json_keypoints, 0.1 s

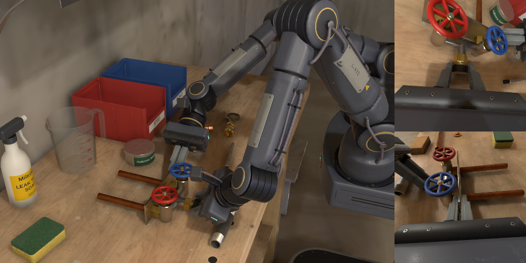R 507 351 45, 0 87 -50, 100 0 0, 4. L 411 436 29, 64 -35 -69, -1 -90 44, 31. Camera 127 1206 706, 30 -81 -51, -94 -35 0
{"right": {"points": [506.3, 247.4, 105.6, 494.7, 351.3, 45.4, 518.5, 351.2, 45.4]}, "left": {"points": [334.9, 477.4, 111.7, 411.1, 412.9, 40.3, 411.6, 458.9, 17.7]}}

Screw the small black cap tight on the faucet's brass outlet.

{"right": {"points": [505.6, 247.9, 105.4, 496.4, 351.8, 45.3, 516.4, 351.7, 45.3]}, "left": {"points": [335.7, 446.4, 121.1, 412.7, 410.8, 33.8, 413.2, 451.6, 27.4]}}
